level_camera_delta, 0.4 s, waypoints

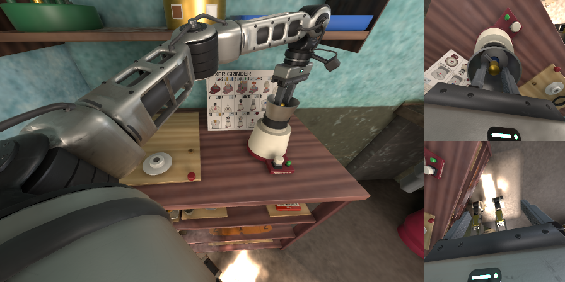R 332 179 72, 0 100 0, 75 0 -66, 110. L 233 220 439, 0 100 0, -84 0 -53, 33. Head 42 42. Camera 436, 0 66 75, 100 0 0

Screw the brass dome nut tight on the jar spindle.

R500500500500500500500 L500501500500398500500 E499500
